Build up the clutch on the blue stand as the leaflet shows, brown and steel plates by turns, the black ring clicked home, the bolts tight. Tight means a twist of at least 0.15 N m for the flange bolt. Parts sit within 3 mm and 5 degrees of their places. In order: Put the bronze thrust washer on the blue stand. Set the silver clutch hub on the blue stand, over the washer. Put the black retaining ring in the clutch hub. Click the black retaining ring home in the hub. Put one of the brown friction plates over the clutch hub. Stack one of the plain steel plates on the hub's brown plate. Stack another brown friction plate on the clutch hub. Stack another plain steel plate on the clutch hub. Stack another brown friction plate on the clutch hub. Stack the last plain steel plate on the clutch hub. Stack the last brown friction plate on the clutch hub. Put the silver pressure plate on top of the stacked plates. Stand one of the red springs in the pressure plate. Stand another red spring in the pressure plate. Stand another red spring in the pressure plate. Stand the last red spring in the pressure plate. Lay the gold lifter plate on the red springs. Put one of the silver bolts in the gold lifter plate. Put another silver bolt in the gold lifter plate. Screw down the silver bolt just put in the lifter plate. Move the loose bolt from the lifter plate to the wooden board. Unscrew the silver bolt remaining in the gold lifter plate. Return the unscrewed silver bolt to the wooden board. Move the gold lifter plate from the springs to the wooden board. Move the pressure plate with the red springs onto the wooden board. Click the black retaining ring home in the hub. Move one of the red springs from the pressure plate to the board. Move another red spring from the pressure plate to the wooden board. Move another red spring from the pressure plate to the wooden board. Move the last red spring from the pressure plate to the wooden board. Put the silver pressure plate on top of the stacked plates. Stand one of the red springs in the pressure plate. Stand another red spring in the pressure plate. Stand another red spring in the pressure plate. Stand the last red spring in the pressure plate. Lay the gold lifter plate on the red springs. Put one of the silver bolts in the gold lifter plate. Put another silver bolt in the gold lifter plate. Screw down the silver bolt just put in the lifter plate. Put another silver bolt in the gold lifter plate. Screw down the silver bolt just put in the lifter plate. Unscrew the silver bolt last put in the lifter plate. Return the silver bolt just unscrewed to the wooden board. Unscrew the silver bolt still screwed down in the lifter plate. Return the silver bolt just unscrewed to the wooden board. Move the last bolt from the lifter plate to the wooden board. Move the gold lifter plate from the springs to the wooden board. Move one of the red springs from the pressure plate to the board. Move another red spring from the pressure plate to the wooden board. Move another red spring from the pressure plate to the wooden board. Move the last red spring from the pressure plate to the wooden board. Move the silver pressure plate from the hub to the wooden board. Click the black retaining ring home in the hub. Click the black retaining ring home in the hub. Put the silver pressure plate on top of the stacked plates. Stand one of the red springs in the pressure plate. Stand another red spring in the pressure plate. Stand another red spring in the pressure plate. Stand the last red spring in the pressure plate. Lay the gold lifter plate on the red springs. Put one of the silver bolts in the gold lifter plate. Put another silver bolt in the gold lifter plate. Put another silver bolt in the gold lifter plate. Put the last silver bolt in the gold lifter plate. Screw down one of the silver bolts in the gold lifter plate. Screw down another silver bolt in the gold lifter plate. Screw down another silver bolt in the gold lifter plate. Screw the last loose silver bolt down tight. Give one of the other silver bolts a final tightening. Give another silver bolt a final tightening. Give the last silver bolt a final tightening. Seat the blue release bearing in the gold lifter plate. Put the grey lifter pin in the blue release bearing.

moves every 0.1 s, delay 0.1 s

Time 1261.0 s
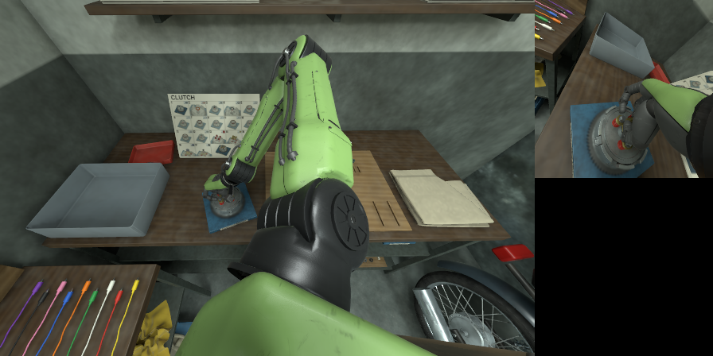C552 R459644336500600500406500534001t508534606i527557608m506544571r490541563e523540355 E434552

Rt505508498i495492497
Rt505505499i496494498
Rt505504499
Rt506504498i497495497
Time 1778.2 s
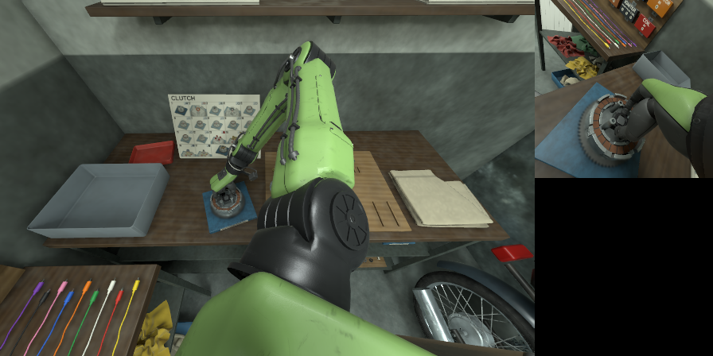C552 R463650342500600500407500463015t514525624i515567626m507544567r490542559e526542355 E434552

Rt501506499i501494499
Rt501509498i501491498m500500499r500501499
Rt501508499m500500497r500501498
Rt501506499i501493498r500501497
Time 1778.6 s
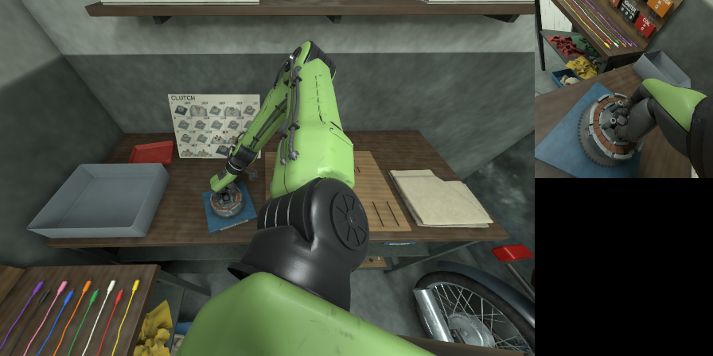C552 R463650342500600500407500463014t515526624i515567626m507544568r490541561e526542355 E434552

Ri501494499
Rt500503499i500497499m500500501r500500499
Rt500501500i500499500r500500501
Rt500499500i500501500r500500502
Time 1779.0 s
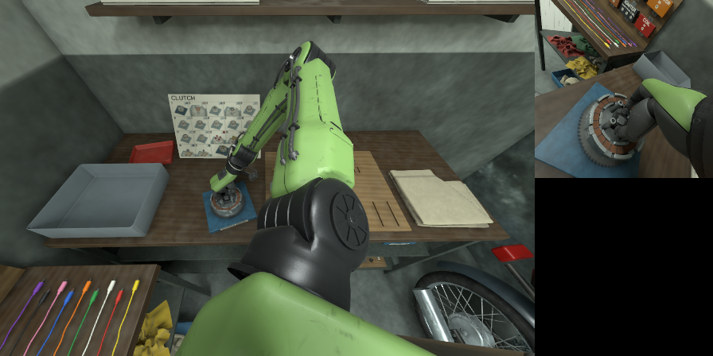C552 R463650342500600500407500463015t515526624i515567626m507544566r490542558e526542355 E434552

Rt500497500i500502500
Rt500496500i500504500
Ri500503500
Rt500499500i500503500m500500502r500499502
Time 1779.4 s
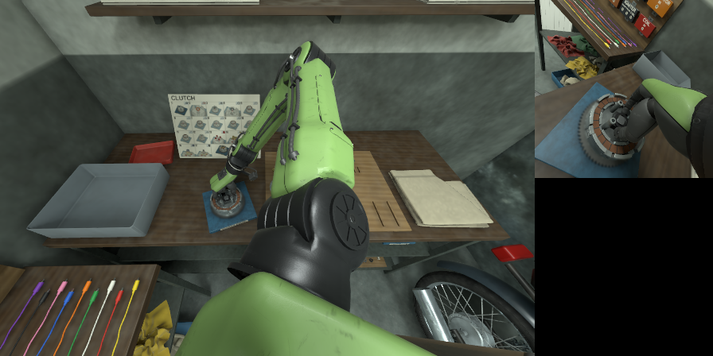C552 R463650342500600500407500463019t514523624i515569626m507544567r490542560e526542355 E434552

Rm500500504r500499504
Rm500500505r500499504
Rm499500505r500499503
Rr500499502
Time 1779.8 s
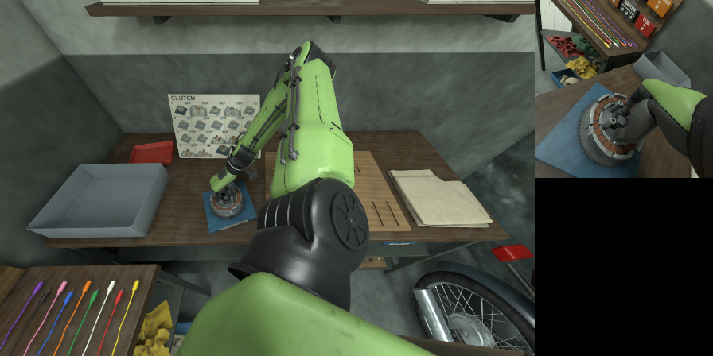C552 R463650342500600500407500463021t514522624i515572626m507544571r490541564e526542355 E434552

hold
Rm500500501r500500501
R500499500
R500494500e499494500
R500489500e499489500
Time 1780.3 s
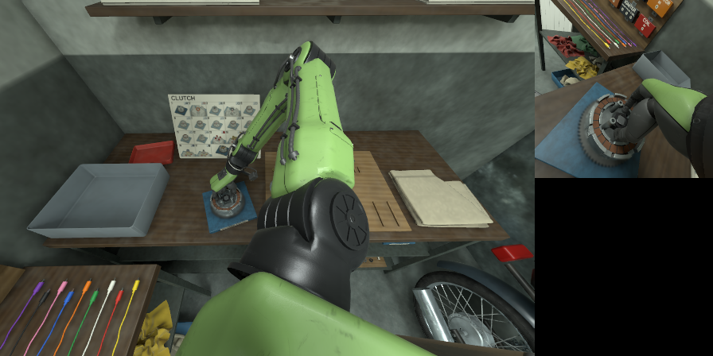C552 R463650342500600500407500463021t514522624i515572626m506543574r490540566e526543355 E434552

R500489499e500489500
hold
hold
hold
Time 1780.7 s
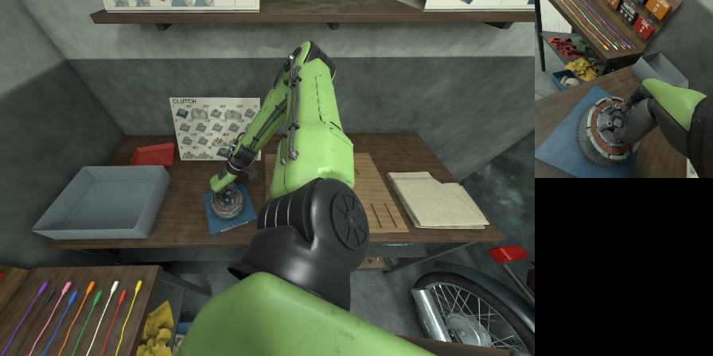C552 R463650342500600500407500463021t514522624i515572626m506543574r490540566e526542355 E434552

hold
hold
R500500500500499500500
Rt501504500i500495500
